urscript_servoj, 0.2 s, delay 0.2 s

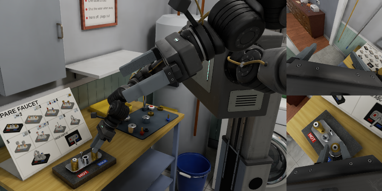R joints 32 36 -60 106 -38 -62 -86, 522 -186 84, 57 10 -82, 17 -98 0, 34. L joints 19 108 21 141 -62 -7 -31, 448 419 607, 87 -7 -48, -6 -100 4, 110. Torso joints 840. Base. Camera 509 860 758, -18 -91 -37, -98 19 2
servoj([0.5621, 0.6303, -1.0519, 1.8546, -0.6690, -1.0792, -1.5049]) # right
rq_move(176) # right
servoj([0.3277, 1.8816, 0.3645, 2.4680, -1.0767, -0.1161, -0.5484]) # left
rq_move(0) # left
set_torso([0.840])
set_base([0.000, 0.000, 0.0000])

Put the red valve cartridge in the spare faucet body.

servoj([0.5715, 0.6232, -0.9800, 1.9012, -0.8600, -1.1038, -1.3740]) # right
rq_move(175) # right
servoj([0.3316, 1.8794, 0.3636, 2.4681, -1.0794, -0.1143, -0.5493]) # left
set_base([0.000, 0.000, -0.0003])
